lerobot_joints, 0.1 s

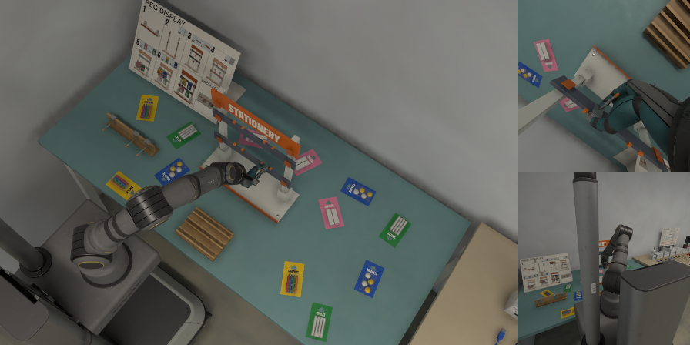R joints 50 36 35 108 -63 13 -140, 572 -176 947, 94 -15 -30, -31 0 -95, 12, tips 13 23 104, 13 57 105, 5 38 54. Torso joints 586. Base. Camera -53 -559 2453, 37 23 -90, 60 -80 4
{"j1.pos": 49.6, "j2.pos": 35.9, "j3.pos": 34.8, "j4.pos": 107.8, "j5.pos": -63.2, "j6.pos": 12.7, "j7.pos": -140.0, "grip.pos": 15, "thumb_x.pos": 13.1, "thumb_y.pos": 22.6, "thumb_z.pos": 103.9, "index_x.pos": 13.0, "index_y.pos": 56.5, "index_z.pos": 105.0, "middle_x.pos": 5.1, "middle_y.pos": 37.8, "middle_z.pos": 54.1, "t1.pos": 585.7, "forward.pos": 0.0, "left.pos": 0.0, "turn_left.pos": 0.0}

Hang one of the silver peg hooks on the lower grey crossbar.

{"j1.pos": 51.7, "j2.pos": 39.0, "j3.pos": 37.8, "j4.pos": 104.7, "j5.pos": -62.0, "j6.pos": 14.0, "j7.pos": -144.4, "grip.pos": 0, "thumb_x.pos": 13.8, "thumb_y.pos": 28.5, "thumb_z.pos": 102.4, "index_x.pos": 13.4, "index_y.pos": 51.0, "index_z.pos": 103.6, "middle_x.pos": 5.1, "middle_y.pos": 37.8, "middle_z.pos": 54.0, "t1.pos": 585.7, "forward.pos": -0.1, "left.pos": 0.2, "turn_left.pos": 0.0}
